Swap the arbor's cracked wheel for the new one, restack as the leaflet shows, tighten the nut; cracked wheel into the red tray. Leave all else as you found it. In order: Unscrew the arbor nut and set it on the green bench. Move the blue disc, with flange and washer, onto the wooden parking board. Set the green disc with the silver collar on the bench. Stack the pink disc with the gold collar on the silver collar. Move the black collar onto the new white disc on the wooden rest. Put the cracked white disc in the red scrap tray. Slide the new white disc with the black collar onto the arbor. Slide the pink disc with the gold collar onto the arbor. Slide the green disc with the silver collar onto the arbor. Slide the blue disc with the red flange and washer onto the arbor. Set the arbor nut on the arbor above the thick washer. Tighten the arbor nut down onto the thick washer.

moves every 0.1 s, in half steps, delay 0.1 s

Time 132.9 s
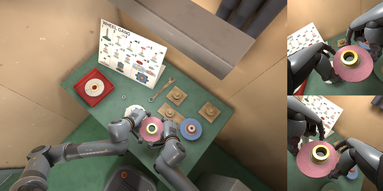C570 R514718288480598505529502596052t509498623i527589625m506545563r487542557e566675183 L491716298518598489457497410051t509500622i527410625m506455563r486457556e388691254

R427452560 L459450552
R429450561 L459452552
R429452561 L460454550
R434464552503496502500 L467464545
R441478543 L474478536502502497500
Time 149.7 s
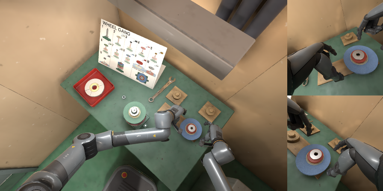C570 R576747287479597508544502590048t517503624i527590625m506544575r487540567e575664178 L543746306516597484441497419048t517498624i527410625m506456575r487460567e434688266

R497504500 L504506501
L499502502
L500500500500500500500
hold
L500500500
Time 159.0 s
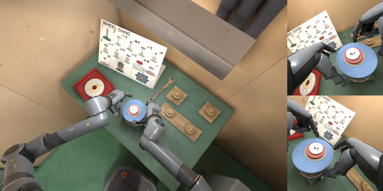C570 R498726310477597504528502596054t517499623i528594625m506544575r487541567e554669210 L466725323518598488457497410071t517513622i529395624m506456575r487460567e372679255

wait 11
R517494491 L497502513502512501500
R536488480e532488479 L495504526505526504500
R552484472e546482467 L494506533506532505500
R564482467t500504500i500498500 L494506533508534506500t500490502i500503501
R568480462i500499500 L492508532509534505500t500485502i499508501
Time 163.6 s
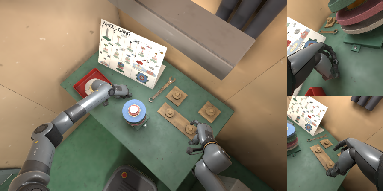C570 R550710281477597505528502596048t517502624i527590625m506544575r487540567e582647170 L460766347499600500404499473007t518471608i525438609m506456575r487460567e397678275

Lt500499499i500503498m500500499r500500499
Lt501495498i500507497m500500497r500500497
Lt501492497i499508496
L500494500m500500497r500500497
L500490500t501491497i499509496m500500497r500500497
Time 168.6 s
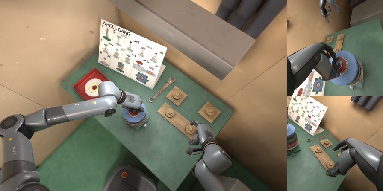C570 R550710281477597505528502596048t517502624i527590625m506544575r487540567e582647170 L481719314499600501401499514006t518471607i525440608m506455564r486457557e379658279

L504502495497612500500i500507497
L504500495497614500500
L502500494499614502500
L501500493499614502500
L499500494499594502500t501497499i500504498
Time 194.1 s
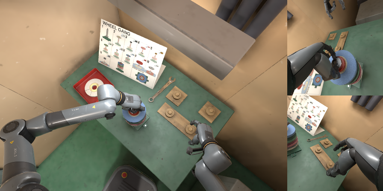C570 R550710281477597505528502596048t517502624i527590625m506544575r487540567e583646170 L480720314499600499401499483013t517475608i526435608m506456565r487459558e378663275

L498500499503398500500t500499499m500500501r500500501
L497500498503396500500i500499500m500500504r500501504
L497500498504396501500t500499500m500500505r500501505
L498498499504396501500m500500506r500501505
L500498497503396500500m500500505r500500504
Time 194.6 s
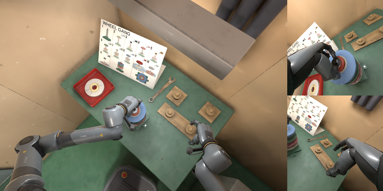C570 R550710281477597505528502596048t517502624i527590625m506544575r487540567e583646170 L479720314500600499456499410014t517475607i526432608m506456569r487460562e382681263

L500498497502418501500m500500504r500500503
L500500497503460502500r500500502
hold
Lm500500501r500500501
hold
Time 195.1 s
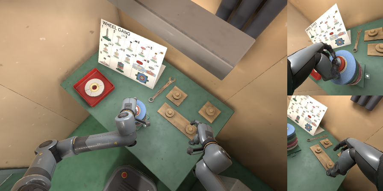C570 R550710281477597505528502596048t517502624i527590625m506544575r487540567e583646170 L479720313500600500502500400014t517475607i526432608m506456574r487460566e395691259

hold
L503500500
L503500500
hold
L500500500
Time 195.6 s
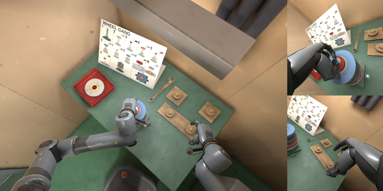C570 R550710281477597505528502596048t517502624i527590625m506544575r487540567e583646170 L479720313500600500501500400014t517475607i526432608m506456575r487460567e396691259

hold
hold
L500500500498508499500t500498500i500502500
L500498500498516499500t500495500i500504500
L497500500500512500500i500504500
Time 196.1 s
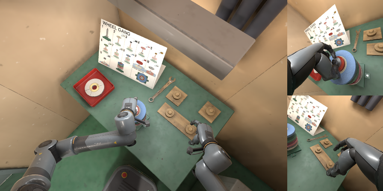C570 R550710281477597505528502596048t517502624i527590625m506544575r487540567e583646170 L480720313500600500497500400013t517474607i526433608m506456575r487460567e395691259

L497502500i500504500
Li500504500
L502500501500508500500i500499500
L502500501499544502500t500499500i500499500e459474511
L502500501499580502500t500501500i500501500
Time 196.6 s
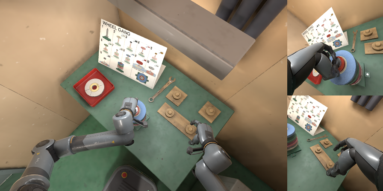C570 R550710281477597505528502596048t517502624i527590625m506544575r487540567e583646170 L480720313500600500487500401007t517470607i525437609m506456575r487460567e393690260

L500500503498598499500t501498499i500505499m500500498r500500498
L500502503498604499500t501494498i499509497m500500497r500500497
L500502503498604499500t501492497
L502500504498596499500t500494498i500505498
L501500506498562499500t500498499i500501499m500500501r500500501
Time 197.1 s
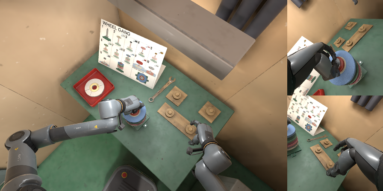C570 R550710281477597505528502596048t517502624i527590625m506544575r487540567e583646170 L480720313499600500414499450006t518470607i525439608m506456572r487460564e377673267

L499498507498520499500t500501500i500498500m500500502r500500502
L498500506500464500500i500497500
L498500503500418500500t499502500i500496501
L497500498501396498500t499503500i500497500
L497500498503390500500t500503500i500497500
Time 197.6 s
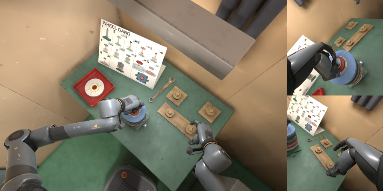C570 R550710281477597505528502596048t517502624i527590625m506544575r487540567e583646170 L480720314500600499426499433009t518472607i526436609m506456574r487460566e377672267

L498500496503388500500i500497500
L500500497502392501500e589562484
L500498497502428501500m500500501r500500501
L501498498502472501500t499500500
L498500499502494501500
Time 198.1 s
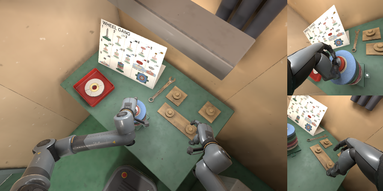C570 R550710281477597505528502596048t517502624i527590625m506544575r487540567e583646170 L479720313501600499499499400013t518475607i526433608m506456574r487460566e394689260

hold
hold
L500504500
L500508500t500498500i500502500
Lt500495500i500504500
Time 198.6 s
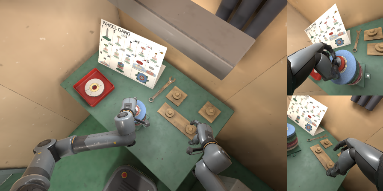C570 R550710281477597505528502596048t517502624i527590625m506544575r487540567e583646170 L479720313500600500500500400013t517474607i526433608m506456575r487460567e394690260

hold
Li500499501
hold
Lt501500500i500503500
Lt501494497i499510496m500500498r500500498
L499506502t502487494i499516492m500500497r500500497
L500506500499506502500t502485493i499516491
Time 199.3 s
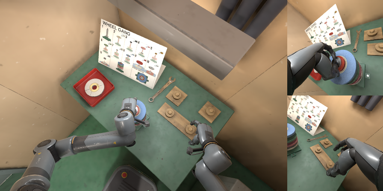C570 R550710281477597505528502596048t517502624i527590625m506544575r487540567e583646170 L479720313500600500500500400007t518470607i526436608m506456574r487460566e394690260

L500504500499538502500t503483493i499516492m500500497r500500497
L500504500497574500500m500500497r500500497
L500506503497590500500t504484493m500500497e425444517
L500506503499594502500m500500497r500500497
L502506501499594502500t504485493i499515492m500500497
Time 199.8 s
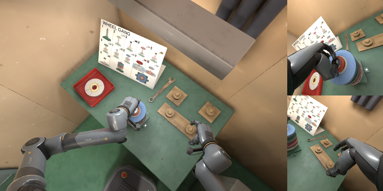C570 R550710281477597505528502596048t517502624i527590625m506544575r487540567e583646170 L480720314500600500457500410005t516469606i525438608m506456569r487460561e384683262

L502508501497594500500t504486494i499514493m500500497r500499497
L503508500497594500500t504487494m500500497
L503508500497592500500i499513494m500500497r500499498
L503508500497584500500t504488495m500499498r500499498
L504508498499574502500i499512494
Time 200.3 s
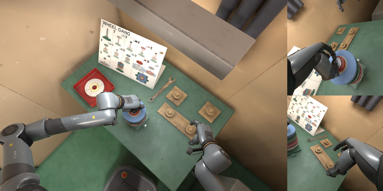C570 R550710281477597505528502596048t517502624i527590625m506544575r487540567e583646170 L480720314499600500403500474006t517470607i525438608m506456565r487459558e376663273

L502508497499572502500t501487495m500499499r500499499
L504506495497572500500
L505506497497572500500
L504506498499572502500t501486494i499512494
L506506499499572502500
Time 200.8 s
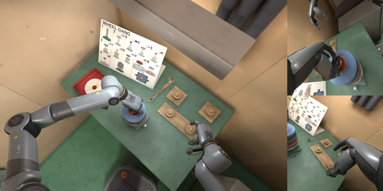C570 R550710281477597505528502596048t517502624i527590625m506544575r487540567e583646170 L481720314500600500408500540006t518470606i525439607m506455563r486457556e385660282

L506506499499568502500
L506504499500544500500t499487495i499510495
hold
Li499510495
Lt498487495i499510496
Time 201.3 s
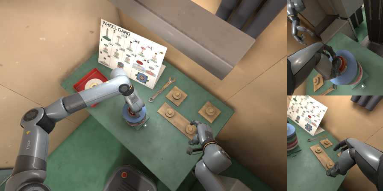C570 R550710281477597505528502596048t517502624i527590625m506544575r487540567e583646170 L481720314500600501435500576007t520470607i525439608m506455563r486457556e396661286

L504506498499504502500t498488495i499509496
L504506498499520502500
L504506498500538500500
L506506499500546500500t497489496i499508496
L507506498500544500500
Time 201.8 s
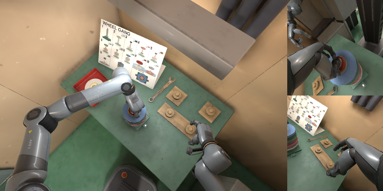C570 R550709281477597505528502596048t517502624i527590625m506544575r487540567e583646170 L481720313500600500445499583007t520471607i525439608m506455563r486457556e399661287

L504506498500528500500
hold
Lt498487495i499510495
Lt499486494i499511495
Lt500489496i499508496
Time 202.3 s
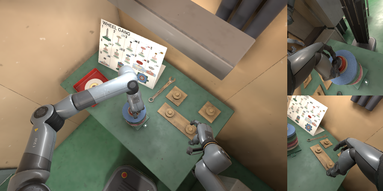C570 R550710281477597505528502596048t517502624i527590625m506544575r487540567e583646170 L482720313500600500463500593008t517471607i525438608m506455563r486457556e405660289

L503504500t502497499i500503499
L503498500t502501500i500499500
L501480498t502502500i500498500
L498456499t501503500i500498500
L487438494500494500500t500503500i500497500m500500501
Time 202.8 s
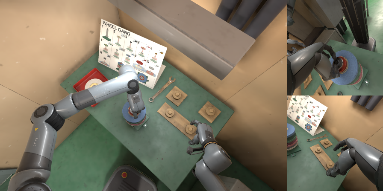C570 R550710281477597505528502596048t517502624i527590625m506544575r487540567e583646170 L482718313500600500463500593010t518472607i525437608m506455563r486457556e405660289

L469434494500488500500t500508501i501491501m500501505r500501505
L448446492500480500500t499512503i501486501m500500506e432470490
L432464492500472500500t500514508i501483508m500500506r500501505e415466479
L423478491498468499500t500512508m500500506r500501505e409464469
L420484488497468500500t500507505i500493506m500501505r500501505
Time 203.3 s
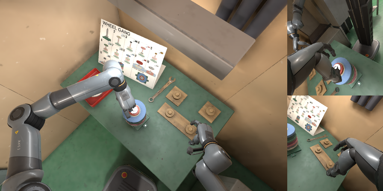C570 R550710281477597505528502596048t517502624i527590625m506544575r487540567e583646170 L470704312500600501447499585032t517486612i527420613m506455570r487459562e390652287

L420486488497468500500m500501504r500501504
L422486489498468499500
L432488490500472500500r500500501
L445492492500478500500
L468496495499488502500
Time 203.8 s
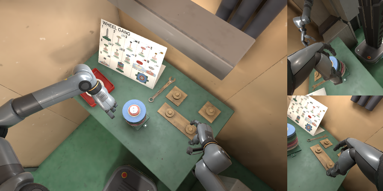C570 R550710281477597505528502596048t517502624i527590625m506544575r487540567e583646170 L450700309500600501426499567038t517491615i527416617m506456574r487460566e367639275

L488498499499496502500
hold
L502502501
hold
hold
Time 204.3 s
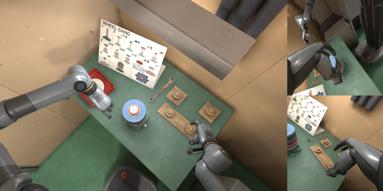C570 R550710281477597505528502596048t517502624i527590625m506544575r487540567e583646170 L447700309499600500423499564038t517491615i527416617m506456574r487460566e364635272

hold
hold
hold
hold
hold
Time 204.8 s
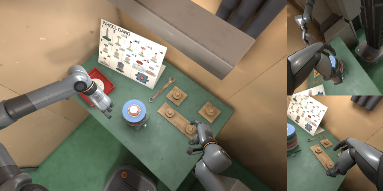C570 R550710281477597505528502596048t517502624i527590625m506544575r487540567e583646170 L447700309499600500423499564038t517491615i527416617m506456574r487460566e364635272

hold
hold
hold
hold
hold
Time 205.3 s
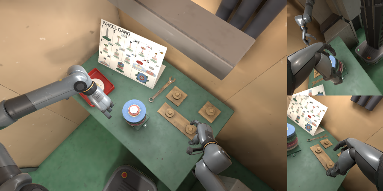C570 R550710281477597505528502596048t517502624i527590625m506544575r487540567e583646170 L447700309499600500423499564038t517491615i527416617m506456574r487460566e364635272

done
